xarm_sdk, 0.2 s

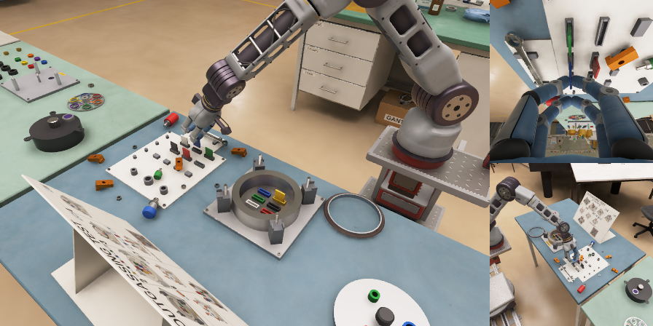R 693 -568 76, 0 -52 -86, 100 0 0, 0, tips 18 -8 146, 18 7 147, -18 6 145, -18 -6 145. Base. Camera 1280 47 665, -62 -45 -64, -60 80 2
arm.set_servo_cartesian([693.3, -568.4, 76.3, -179.9, 31.1, 90.2])
arm.set_gripper_position(0)
arm.move_thumb(18.4, -8.1, 146.3)
arm.move_index(18.4, 6.8, 146.6)
arm.move_middle(-18.4, 5.6, 145.4)
arm.move_ring(-18.4, -5.7, 145.5)
base.move(0.0, 0.0, 0.0)

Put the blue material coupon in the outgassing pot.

arm.set_servo_cartesian([695.9, -542.3, 115.5, -179.7, 32.2, 90.3])
arm.move_thumb(18.4, 1.2, 142.0)
arm.move_index(18.4, -7.2, 139.4)
arm.move_middle(-18.4, -5.3, 140.3)
arm.move_ring(-18.4, 5.2, 140.3)
